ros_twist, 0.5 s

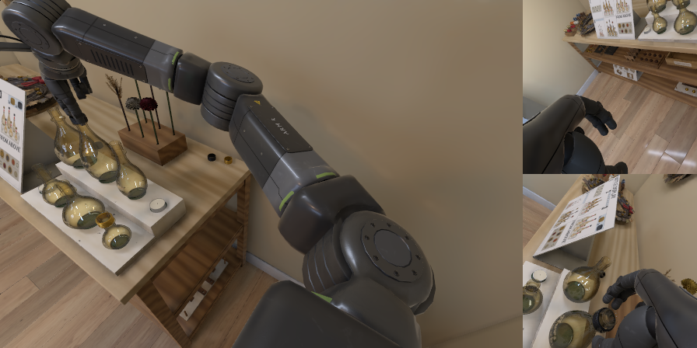R 688 -241 1064, 0 0 -100, 98 -21 0, 44, tips 15 18 124, 24 76 126, 6 76 126, -10 41 62, -21 39 56. L 421 362 1077, 0 -1 -100, -92 38 0, 44, tips 15 -17 124, 24 -77 125, 6 -76 125, -10 -40 66, -21 -39 59. Base. Head -57 40. Camera 83 -71 1335, 36 -65 -67, -84 -54 8

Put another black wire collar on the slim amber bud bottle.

right_twist: {linear: {x: 0.000, y: 0.000, z: 0.023}, angular: {x: 0.00, y: 0.00, z: 0.00}}
right_gripper: {position: 0.051}
right_thumb: {thumb_x: 0.000, thumb_y: -0.008, thumb_z: 0.000}
right_index: {index_x: 0.000, index_y: 0.010, index_z: 0.000}
right_middle: {middle_x: 0.000, middle_y: 0.009, middle_z: 0.000}
right_ring: {ring_x: 0.000, ring_y: -0.002, ring_z: 0.004}
right_little: {little_x: -0.001, little_y: 0.000, little_z: 0.006}
left_twist: {linear: {x: 0.000, y: 0.000, z: 0.000}, angular: {x: 0.00, y: 0.00, z: 0.00}}
left_gripper: {position: 0.044}
left_thumb: {thumb_x: 0.000, thumb_y: 0.000, thumb_z: 0.000}
left_index: {index_x: 0.000, index_y: 0.000, index_z: 0.000}
left_middle: {middle_x: 0.000, middle_y: 0.000, middle_z: 0.000}
left_ring: {ring_x: 0.000, ring_y: 0.000, ring_z: 0.000}
left_little: {little_x: 0.000, little_y: 0.000, little_z: 0.000}
cmd_vel: {linear: {x: 0.000, y: 0.000}, angular: {z: 0.000}}
head: {pan: 0.00, tilt: 0.00}
